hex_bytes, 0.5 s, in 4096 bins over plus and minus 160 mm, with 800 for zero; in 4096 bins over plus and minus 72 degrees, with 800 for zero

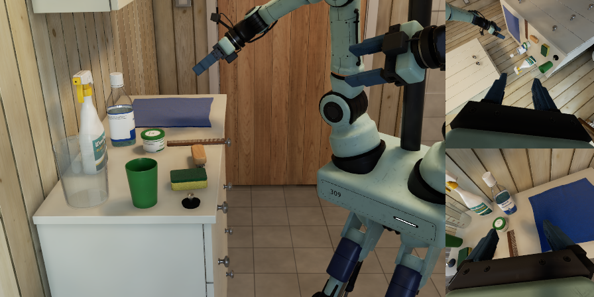R -80 374 1446, -79 61 -7, 4 17 99, 94. L 241 230 882, -68 35 64, -22 74 -64, 53. Camera 579, -1 41 91, 100 3 0

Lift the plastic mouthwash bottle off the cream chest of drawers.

8686D9D4D85A8497270007FD80A7FA8007FBE066EC
